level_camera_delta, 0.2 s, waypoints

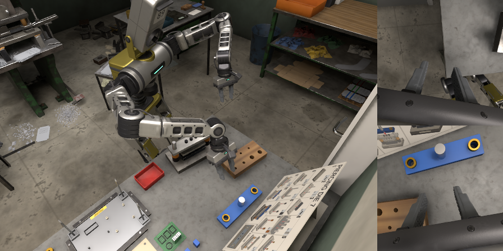R 126 823 519, 25 92 -31, -77 0 -63, 48. L 165 792 933, 12 97 -22, -89 1 -45, 43. Base. Camera 935, -2 73 69, 100 3 0

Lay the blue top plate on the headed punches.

R525513459494531497500 L500500500500500500500 B500500500
